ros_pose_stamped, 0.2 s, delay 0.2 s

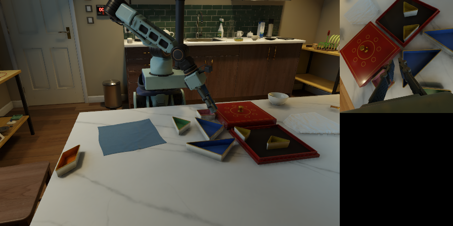R 467 160 94, 22 49 -84, 86 -51 -7, 17. Base. Camera 1358 -216 477, -90 18 -40, 20 98 0
pose: {position: {x: 0.4668, y: 0.1604, z: 0.0942}, orientation: {x: -0.839, y: -0.464, z: -0.227, w: 0.169}}
gripper: {position: 0.0170}
base: {forward: 0.0000, left: 0.0000, turn_left: 0.000}

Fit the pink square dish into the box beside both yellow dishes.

pose: {position: {x: 0.4307, y: 0.1404, z: 0.0908}, orientation: {x: -0.756, y: -0.588, z: -0.203, w: 0.205}}
base: {forward: -0.0001, left: 0.0001, turn_left: 0.000}
